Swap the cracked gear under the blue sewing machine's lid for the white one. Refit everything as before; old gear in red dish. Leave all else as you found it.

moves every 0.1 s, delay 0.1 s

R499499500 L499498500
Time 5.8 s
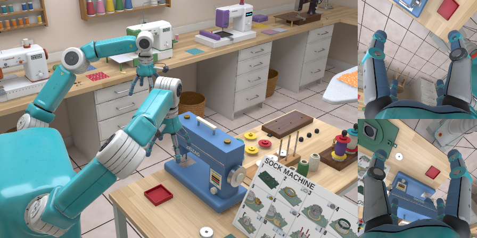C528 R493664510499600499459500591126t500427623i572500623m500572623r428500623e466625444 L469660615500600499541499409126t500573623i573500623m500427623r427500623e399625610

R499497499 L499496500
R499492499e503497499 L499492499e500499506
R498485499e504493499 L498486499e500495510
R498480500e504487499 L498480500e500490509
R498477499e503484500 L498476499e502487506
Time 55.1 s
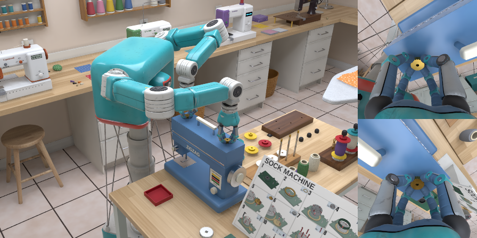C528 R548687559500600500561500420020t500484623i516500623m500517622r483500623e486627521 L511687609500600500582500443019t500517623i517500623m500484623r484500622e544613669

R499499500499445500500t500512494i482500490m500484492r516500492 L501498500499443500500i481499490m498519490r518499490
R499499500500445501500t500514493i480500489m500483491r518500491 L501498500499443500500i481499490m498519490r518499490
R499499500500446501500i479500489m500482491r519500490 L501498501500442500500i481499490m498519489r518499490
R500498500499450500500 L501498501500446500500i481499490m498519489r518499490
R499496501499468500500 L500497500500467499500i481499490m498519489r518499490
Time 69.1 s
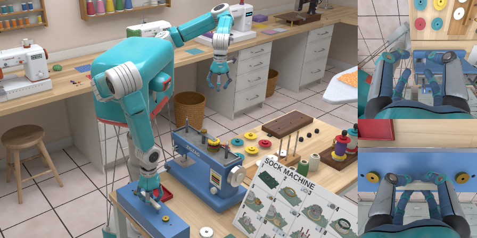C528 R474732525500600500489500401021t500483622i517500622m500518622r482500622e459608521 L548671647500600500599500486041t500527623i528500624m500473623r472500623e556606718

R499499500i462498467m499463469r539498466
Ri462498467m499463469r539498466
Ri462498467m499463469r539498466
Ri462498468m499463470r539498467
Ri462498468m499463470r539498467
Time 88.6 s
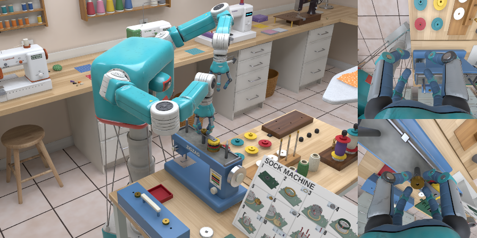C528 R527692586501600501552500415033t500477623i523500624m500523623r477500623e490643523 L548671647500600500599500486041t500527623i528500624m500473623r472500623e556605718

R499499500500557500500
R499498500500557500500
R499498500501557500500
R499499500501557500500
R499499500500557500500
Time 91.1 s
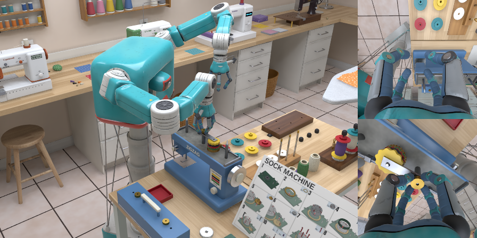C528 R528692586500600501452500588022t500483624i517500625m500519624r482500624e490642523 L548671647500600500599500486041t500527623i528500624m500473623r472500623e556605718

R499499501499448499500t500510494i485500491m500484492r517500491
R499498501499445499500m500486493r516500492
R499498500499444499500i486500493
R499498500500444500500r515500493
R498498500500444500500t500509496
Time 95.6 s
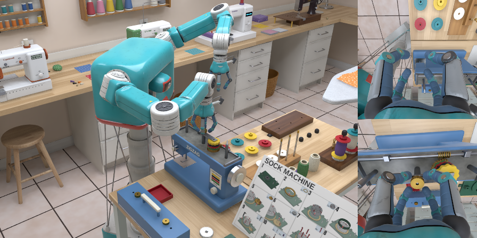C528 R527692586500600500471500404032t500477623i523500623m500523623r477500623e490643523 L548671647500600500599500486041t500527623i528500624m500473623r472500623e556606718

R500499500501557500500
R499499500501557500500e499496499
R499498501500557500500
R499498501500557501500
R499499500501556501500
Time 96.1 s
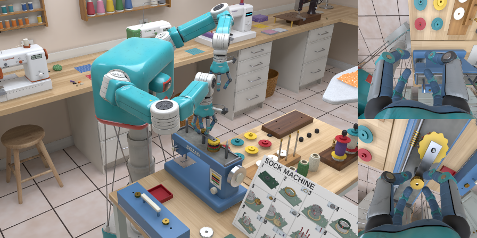C528 R528692586501600500402501480032t500477623i523500623m500523623r477500623e490642523 L548671647500600500599500486041t500527623i528500624m500473623r472500623e556606718

R499499500501557500500
R499498500500557500500
R499498501500556500500
R499499501501557500500
R499499500501553500500
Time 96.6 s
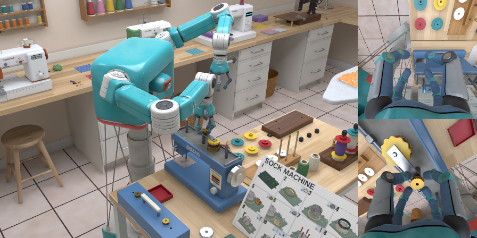C528 R528692586500600500427500569032t500477623i523500623m500523623r477500623e491642523 L548671647500600500599500486041t500527623i528500624m500473623r472500623e556606718

R499499500500533500500
R499499500500512500500
hold
R499498500
Rt500504500i496500500m500496500r504500500
R499498500500499500500t500505500i495500500m500495500r505500500
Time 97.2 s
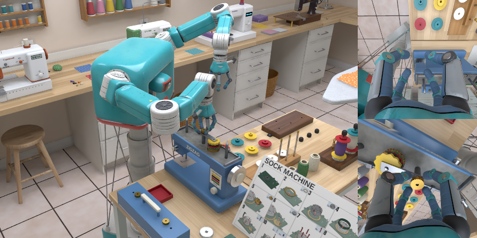C528 R527692586501600501471499596032t500477623i523500623m500523623r477500623e490642523 L548671647500600500599500486041t500527623i528500624m500473623r472500623e556606718

R499499500500498500500t500505500i495500500m500495500r505500500
R499499501500497500500t500505500i495500500m500495500r505500500
R499499501500493500500t500505500i495500500m500499500r505500500
R499499500500480500500t500500499i494500500r500500499
R499499500499467500500t500505497i493500496m500492496r508500496
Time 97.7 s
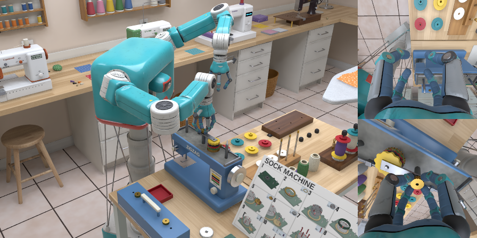C528 R527692586501600501465499594022t500483624i518500624m500518624r482500624e490642523 L548671647500600500599500486041t500527623i528500624m500473623r472500623e556606718

R499499501499456500500t500510494i486500492m500484492r515500492
R500499501500448499500
R499498500500445499500
R499498500499445499500t500509496m500486494r514500494
R499498501499444500500
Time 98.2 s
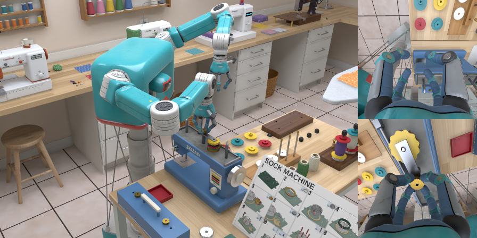C528 R527692586501600501407500537020t500483622i516500623m500517623r482500623e490643523 L548671647500600500599500486041t500527623i528500624m500473623r472500623e556606718

R499498501499444500500t500510496i486500493m500485493r515500493e501497501
R499498500500445499500i487500494m500486494r514500494
R499498500500445499500
R498498500499444499500i487500493
R498498500499444500500
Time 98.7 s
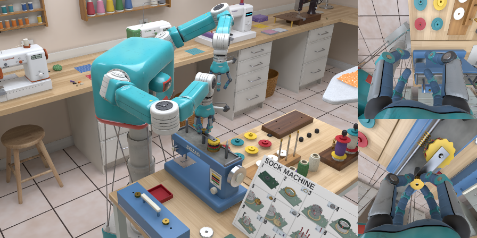C528 R528692586501600501421501438020t500483623i516500623m500517623r483500623e490642523 L548671647500600500599500486041t500527623i528500624m500473623r472500623e556605718

R499499500499445500500i486500493m500486493r515500493
R498499500499445499500t500512494i484500491m500484491r517500491
R498498500499445499500i483500491m500483491
R499498500499444500500t500513493i482500490m500482490r518500490
R499498500499444500500t500514493i481500489m500481490r519500490
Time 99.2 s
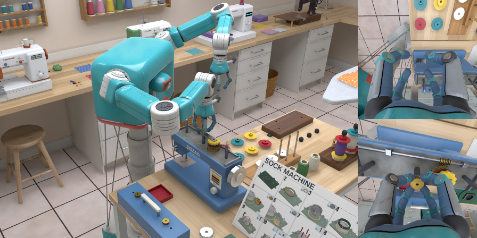C528 R528692586501600501514500401020t500483623i516500623m500516623r483500623e490643523 L548671647500600500599500486041t500527623i528500624m500473623r472500623e556605718

R498498500500445500500
R499498500500445500500
R499498500499445499500
R499498500499445499500e500497500
R499498499499444500500t500511494i484500491m500484491r516500492
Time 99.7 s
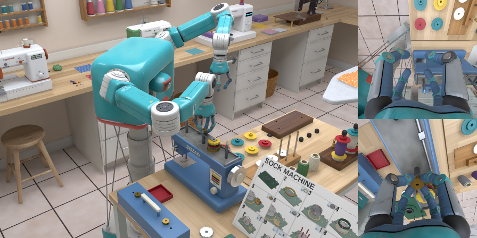C528 R528692586501600501593500462020t500484623i516500623m500517623r483500623e491643523 L548671647500600500599500486041t500527623i528500624m500473623r472500623e556605718

R499498499499445500500t500509495i487500493m500487493r513500493
R499498500500445500500t500510495i485500493m500486493r514500493
R499498500500445499500t500511494i483500491m500483491r516500492
R499498500500448499500t500510495i485500492m500485492r514500493
R499498500499467500500
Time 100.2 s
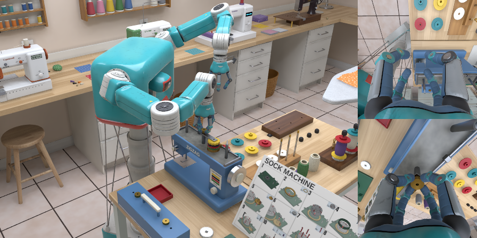C528 R527692586500600501585500552020t500484623i516500623m500517623r483500623e490643523 L548671647500600500599500486041t500527623i528500624m500473623r472500623e556605718

hold
R499498500500498500500
hold
hold
R499498500500502500500t500507497i489500495m500488495r511500495
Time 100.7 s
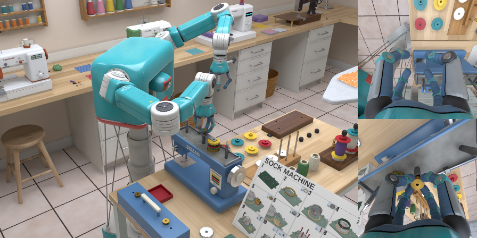C528 R527691586500600501558499581020t500484623i516500623m500517623r483500623e491643523 L548671647500600500599500486041t500527623i528500624m500473623r472500623e556605718

R499498500500504500500t500503499i496500499m500496499r504500499
R499498500500512500500t500499500i501500500m500501500r499500500
R499499500500524500500t500498500i502500500m500502500r498500500
R500499500500538500500t500497499i503500499m500503499r497500499
R499499500501550500500t500496500i504500500m500503500r496500500
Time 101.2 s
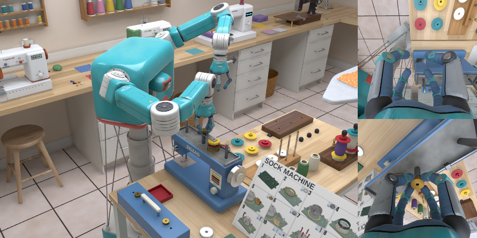C528 R527691586500600501573499568024t500482623i518500623m500519623r481500623e491643523 L548671647500600500599500486041t500527623i528500624m500473623r472500623e556605718

R499499500501555500500t500497500i503500500m500503500r497500500
R499499500500556500500i503500500m500502500
R499498501500556500500t500499500r499500500e501496501
R499498501501556500500t500499500m500501500r499500500
R499499500501556500500t500499500
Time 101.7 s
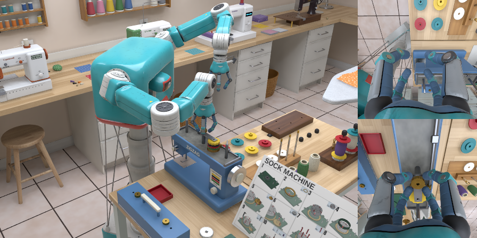C528 R527692586501600500599500486031t500478623i522500623m500522623r478500623e491643523 L548671647500600500599500486041t500527623i528500624m500473623r472500623e556605718

R499499500501555501500
R499498500501556500500
R499499501501556500500
R499499501501556500500
R499498500500556501500
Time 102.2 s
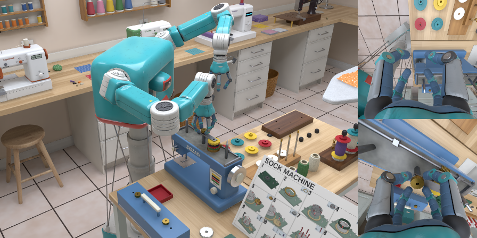C528 R527691586501600501536500407032t500477623i523500623m500523623r477500623e490643523 L548671647500600500599500486041t500527623i528500624m500473623r472500623e556605718

R499498500500556501500e501496501
R500499501501556500500
R499499500501555500500
R499499500500556500500
R499499500500556500500
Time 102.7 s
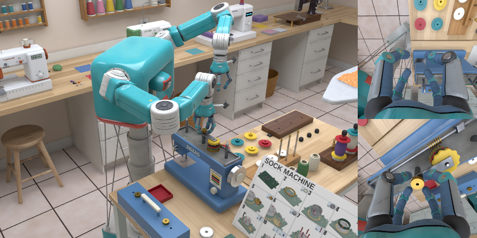C528 R527691586500600501429501429032t500477623i523500623m500523623r477500623e490642523 L548671647500600500599500486041t500527623i528500624m500473623r472500623e556605718

R499499500500556500500
R499498500501556500500
R499498501501555500500
R499499501501556501500e501497501
R499499500501556501500
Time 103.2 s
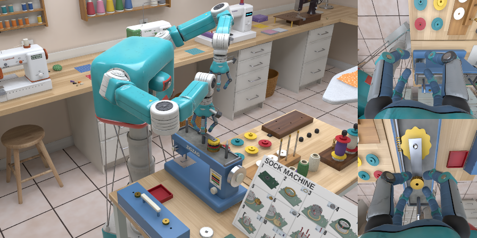C528 R527691586501600501404501527032t500477623i523500623m500523623r477500623e490642523 L548671647500600500599500486041t500527623i528500624m500473623r472500623e556605718

R499498500500556500500
R499498500500552500500
R499499500500532500500
R500499500500512500500
hold
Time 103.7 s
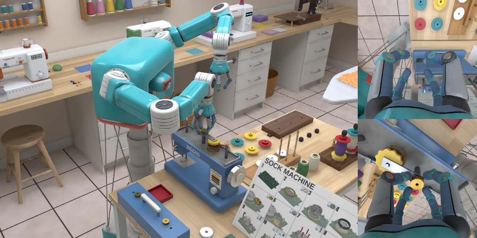C528 R527691586501600500461500592032t500477623i523500623m500523623r477500623e490641523 L548670647500600500599500486041t500527623i528500624m500473623r472500623e556605718

hold
R499499501500499500500t500503500i496500500m500496500r504500500
R499499502500498500500t500504500i495500500m500495500r505500500
R499499501500497500500t500504500m500495500
R499498500500493500500t500504500i495500500m500495500r505500500
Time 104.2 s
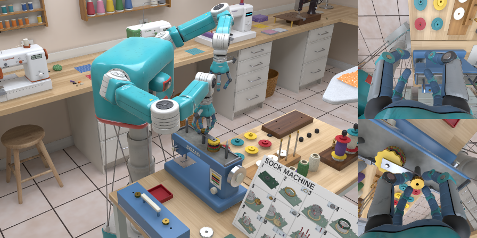C528 R528692586500600500462500593028t500480623i521500623m500521623r479500623e491642523 L548671647500600500599500486041t500527623i528500624m500473623r472500623e556605718

R499498500500480500500t500504500i495500500m500495500r505500500
R499498501500466500500t500501500i499500500m500499500r501500500
R499499501500454499500t500505498i492500496m500491496r508500496
R499499500499446499500t500510495i485500492m500484492r515500492
R499499500499442499500t500514493i480500489m500480489r520500489
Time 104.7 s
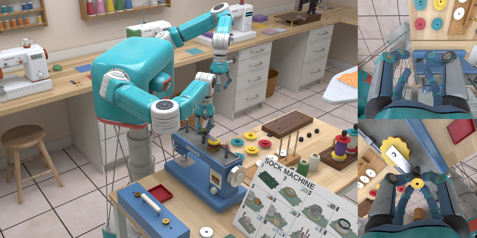C528 R528691586500600501424500564022t500482624i518500624m500517624r482500623e491642523 L548671647500600500599500486041t500527623i528500624m500473623r472500623e556605718

R499498501499441500500t500513493m500481489
R499498500499441500500r518500490
R499498500500441500500
R499498501500441499500
R499498501499442499500
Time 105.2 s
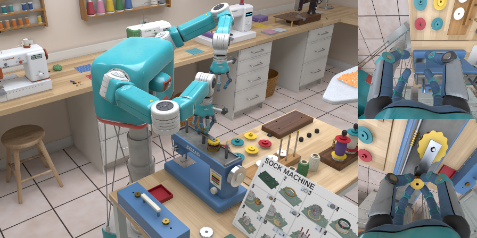C528 R527691586500600501408500461020t500483623i517500623m500516623r484500623e491642523 L548671647500600500599500486041t500527623i528500624m500473623r472500623e556605718

R499498501499441499500
R499498501499441500500
R499498501500441500500
R499498501500441500500e500497500
R499498501500441499500
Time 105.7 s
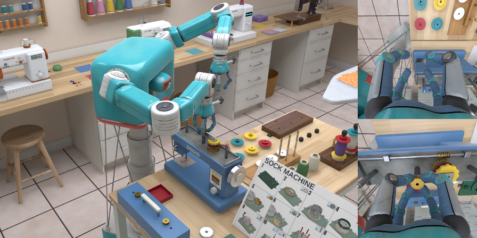C528 R527691586500600500493500400020t500483623i517500623m500516623r484500623e491643523 L548671647500600500599500486041t500527623i528500624m500473623r472500623e556605718

R499498501499441499500
R499498501499441499500
R499498501499442500500
R499498501499442500500
R499498501499441500500
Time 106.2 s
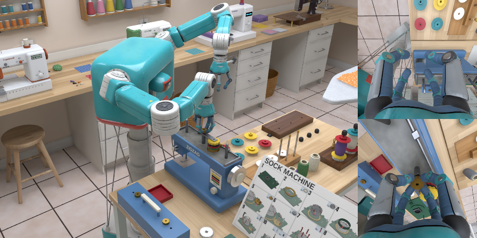C528 R528691586501600500586500449020t500483623i517500623m500516623r484500623e491643523 L548671647500600500599500486041t500527623i528500624m500473623r472500623e556605718

R499498500500441500500
R499498500500441500500
R499499501499442499500
R499499501499445499500
R499497500500466500500
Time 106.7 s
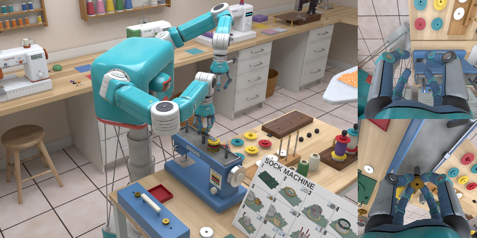C528 R528691586501600501584499554020t500483623i517500623m500516623r484500623e491643523 L548671647500600500599500486041t500527623i528500624m500473623r472500623e556605718

R499495500500488500500
hold
hold
hold
R499490500
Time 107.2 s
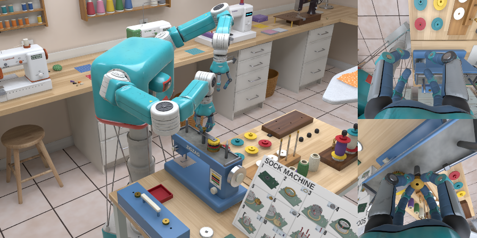C528 R528690586501600501564499577020t500483623i517500623m500516623r484500623e491643523 L548671647500600500599500486041t500527623i528500624m500473623r472500623e556605718

R498484498500502500500
R494486488500510500500
R490491474500519500500
R486496458500524500500e463492474
R483500447500526500500e451492470
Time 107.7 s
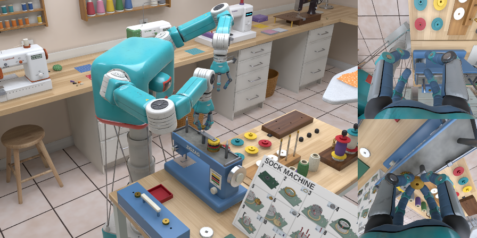C528 R525685581501600501575499567020t500483623i517500623m500516623r484500623e486640520 L548671647500600500599500486041t500527623i528500624m500473623r472500623e556605718

R480508443500530500500e444494472
R480517444500535501500
R482526448501541501500
R485533451500545500500
R484536451500546500500
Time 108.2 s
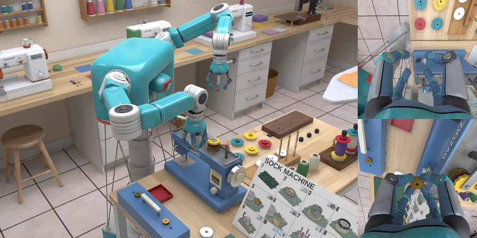C528 R516693551500600501600500510020t500483623i517500623m500516623r484500623e457638507 L548670647500600500599500486041t500527623i528500624m500473623r472500623e556606718

R483533450500546500500
R483531449500547500500
R483530450500547500500
R484531450500547500500
R484533451500546500500
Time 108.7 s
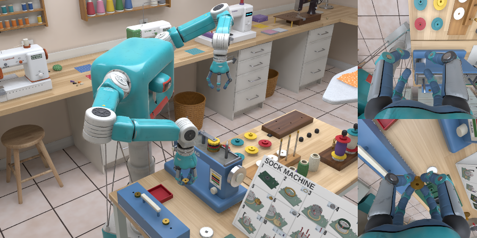C528 R507712524500600501570501429020t500483623i517500623m500516623r484500623e439639505 L548671647500600500599500486041t500527623i528500624m500473623r472500623e556606718

R484536453500541500500
R485537456500536500500
R488538465500532500500e501514500
R491536476499526500500e505516500
R495526487499515500500e506512500
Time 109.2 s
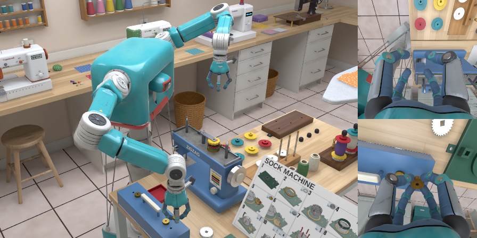C528 R499732500500600502502502400020t500483623i517500623m500516623r484500623e435644505 L548670647500600500599500486041t500527623i528500624m500473623r472500623e556605718

R498516497e505508500
R500506501500501499500e502505500
hold
R500500501
R500500501500499500500
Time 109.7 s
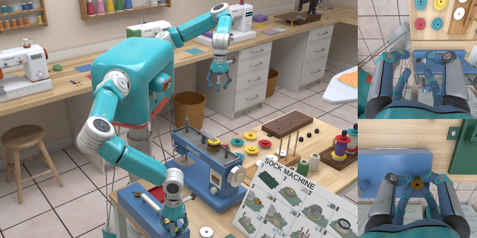C528 R497741496501600501488501401020t500483622i517500623m500516623r484500622e436648505 L548671647500600500599500486041t500527623i528500624m500473623r472500623e556605718

Rt500509495i486499493m501486493r513499494
Rt500503498i495500498m500495498r505500498
Rt500499500i501500500m500501500r499500500
Rt500498500i502500500m500502500r498500500
Rt500497500i503500500m500503500r497500500
Rt500496500i504500500m500504500r496500500
Rt500491500i509500500m500511500r490500500
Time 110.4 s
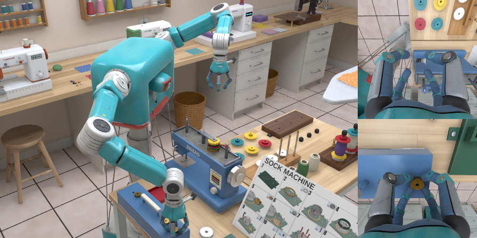C528 R497741496501600501488501401024t500481623i519500623m500518623r481500623e436648505 L548671647500600500599500486041t500527623i528500624m500473623r472500623e556605718

Rt500493500m500512500r488500500
Rm500512500r489500500
Rt500498501m500509501r491500501
hold
Rt500501500i499500500m500502500r497500501
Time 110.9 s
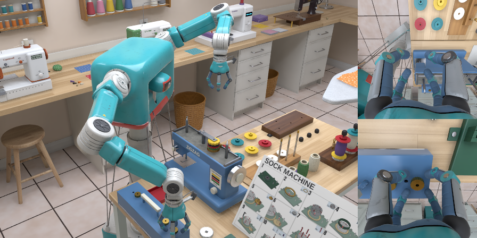C528 R497741496501600501489501401044t500472623i527500623m500530622r471500622e436648505 L548671647500600500599500486041t500527623i528500624m500473623r472500623e556605718

R500498500t500506498i491500497m500491498r509500498
R500492500t500511496i484500494m500483495r517500495
R500484502500499500500t500511496i484500494m500481494r519500494
R504477512500493500500t500494502i508500503m500503502r497500502
R510472524500487500500
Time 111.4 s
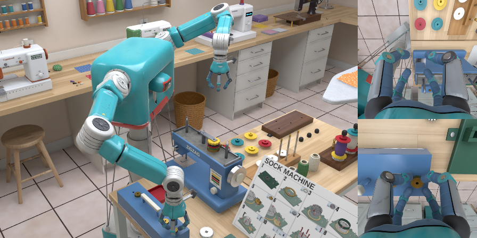C528 R498738497500600501489501401024t500482620i515500618m500519619r481500619e436646504 L548671647500600500599500486041t500527623i528500624m500473623r472500623e556605718

R514468535500483500500r489500504
R518464543500482500500
R519463546500479500500
R519465548500474500500
R520466549500470500500
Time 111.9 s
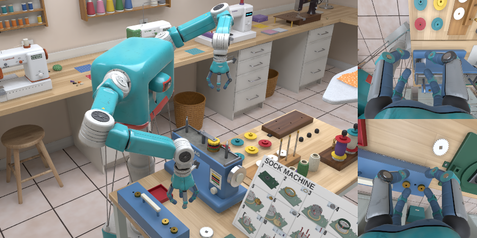C528 R506721516500600501521501402043t500472623i528500623m500528623r472500623e439641504 L548671647500600500599500486041t500527623i528500624m500473623r472500623e556605718

R520467549500469500500
R520467550500470500500
R520467549500472500500
R520467549500472500500e541497509
R519468550500472500500e544495512
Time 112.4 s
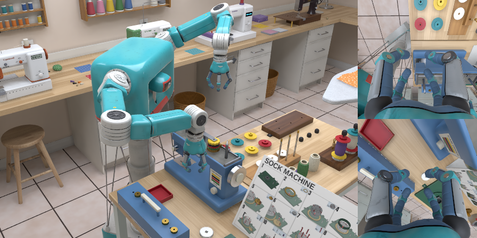C528 R516704540500600500567500425043t500472623i528500623m500528623r472500623e455642506 L548671647500600500599500486041t500527623i528500624m500473623r472500623e556605718

R519470551500473500500
R518474553500474500500
R516481552500477500500
R512490550500480500500
R506499540501486500500
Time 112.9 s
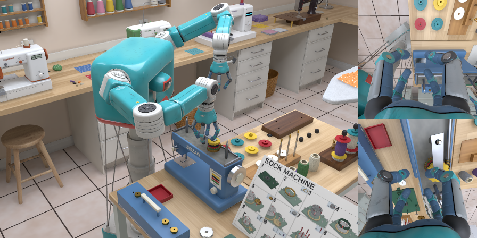C528 R528688570500600500596500472043t500472623i528500623m500528623r472500623e480640516 L548671647500600500599500486041t500527623i528500624m500473623r472500623e556605718

R501505527501492500500
R499505513500496499500
hold
hold
hold
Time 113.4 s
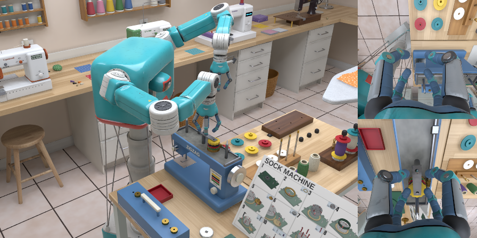C528 R530690583501600500599499487043t500472623i528500623m500528623r472500623e490642523 L548671647500600500599500486041t500527623i528500624m500473623r472500623e556605718

hold
hold
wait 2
R499506500500499500500
R499513501
R499512501500499501500
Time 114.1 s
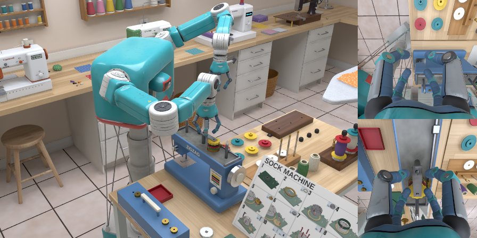C528 R530692583501600500599499488043t500472623i528500623m500528623r472500623e489642522 L548671647500600500599500486041t500527623i528500624m500473623r472500623e556605718

R499508500
R499504500
hold
hold
Rt500505500i495500500m500496500r504500500
Rm500495500
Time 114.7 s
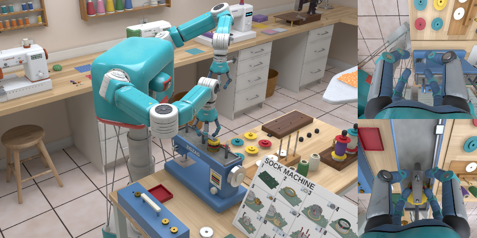C528 R530695583500600501599500488043t500472623i528500623m500528623r472500623e489645522 L548671647500600500599500486041t500527623i528500624m500473623r472500623e556605718

Rt500505500i494500500m500495500r505500500
Rt500505500i494500500m500495500r505500500
Rt500505500i494500500m500495500r505500500
Rt500501500i499500500m500495500r505500500
Rt500503499i495500498m500496499r503500499
Rt500508497i488500495m500490496r509500496
Rt500512494i483500491m500485492r515500492
Rt500512494i482500491m500484492r516500492
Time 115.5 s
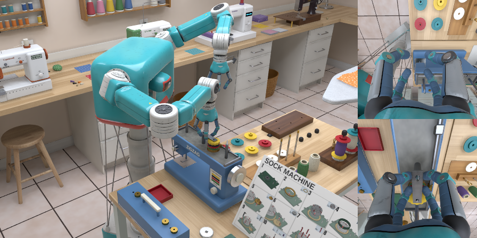C528 R530695583500600501599500488029t500479624i521500623m500521623r479500623e489645522 L548671647500600500599500486041t500527623i528500624m500473623r472500623e556605718

Ri484500492r515500493
R499496500m500486493
R499493500
hold
hold
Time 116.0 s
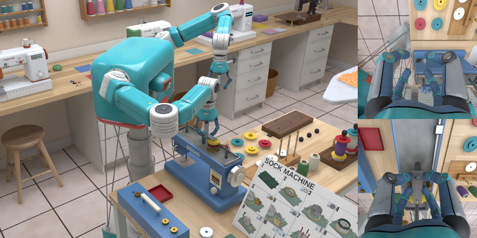C528 R530694583500600501599500488026t500480623i520500623m500520622r480500622e489644522 L548671647500600500599500486041t500527623i528500624m500473623r472500623e556605718

R499498501
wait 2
R499498500
R499495500
R499489500
R499485500
